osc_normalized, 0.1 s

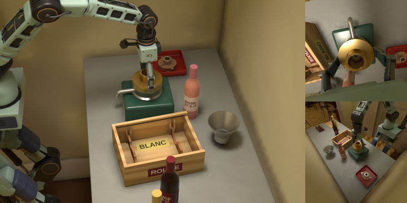R 574 8 137, 2 0 -100, -9 100 0, 113. Base. Camera 407 -1457 1373, 9 73 -67, 99 -12 1

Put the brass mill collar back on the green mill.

[-0.002, -0.002, -0.004, -0.001, 0.014, -0.001, -0.50, 0.000, 0.000, 0.000]
